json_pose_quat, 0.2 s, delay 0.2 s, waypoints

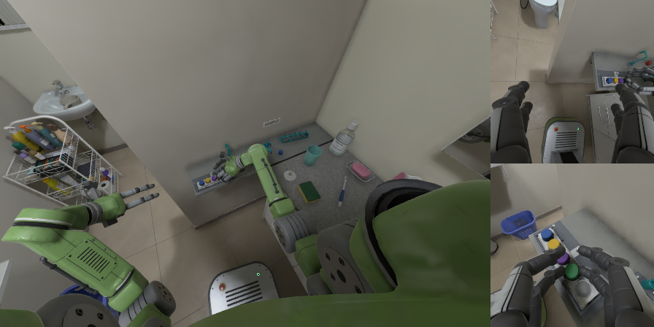R 569 -14 957, 30 67 -68, 91 -40 0, 18, tips 18 -17 146, 18 17 147, -18 17 147, -18 -19 147. L 448 289 1077, 55 -25 -80, 8 -94 34, 126, tips 18 74 147, 18 -74 147, -18 -74 147, -18 74 147. Base. Head -16 53. Camera 103 -19 1623, 58 -17 -80, -28 -96 0
{"right": {"position": [0.569, -0.014, 0.957], "rotation": [0.219, -0.767, -0.500, -0.337], "gripper": 0.018, "thumb": [0.018, -0.017, 0.146], "index": [0.018, 0.017, 0.147], "middle": [-0.018, 0.017, 0.147], "ring": [-0.018, -0.019, 0.147]}, "left": {"position": [0.448, 0.289, 1.077], "rotation": [0.155, 0.945, 0.085, 0.275], "gripper": 0.126, "thumb": [0.018, 0.074, 0.147], "index": [0.018, -0.074, 0.147], "middle": [-0.018, -0.074, 0.147], "ring": [-0.018, 0.074, 0.147]}, "base": [0.000, 0.000, 0.000], "head": [-0.280, 0.924]}

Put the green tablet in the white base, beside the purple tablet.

{"right": {"position": [0.569, -0.014, 0.954], "rotation": [0.218, -0.768, -0.500, -0.336], "middle": [-0.018, 0.010, 0.145], "ring": [-0.018, -0.010, 0.145]}, "left": {"position": [0.448, 0.288, 1.077]}, "base": [0.000, 0.000, 0.001], "head": [-0.268, 0.924]}
